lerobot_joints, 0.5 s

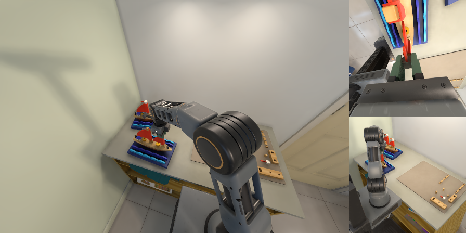R joints -50 26 96 0 58 -36, 368 365 1024, 1 2 -100, 100 -8 0, 18. Torso joints 526. Base. Camera 18 189 1555, 67 19 -71, 27 -96 0
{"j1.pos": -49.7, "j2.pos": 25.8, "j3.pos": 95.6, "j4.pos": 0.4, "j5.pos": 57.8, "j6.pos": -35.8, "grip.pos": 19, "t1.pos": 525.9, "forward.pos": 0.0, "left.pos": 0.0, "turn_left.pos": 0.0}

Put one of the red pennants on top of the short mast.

{"j1.pos": -49.7, "j2.pos": 26.6, "j3.pos": 96.5, "j4.pos": 0.4, "j5.pos": 56.1, "j6.pos": -35.9, "grip.pos": 0, "t1.pos": 525.9, "forward.pos": 0.0, "left.pos": 0.0, "turn_left.pos": 0.0}
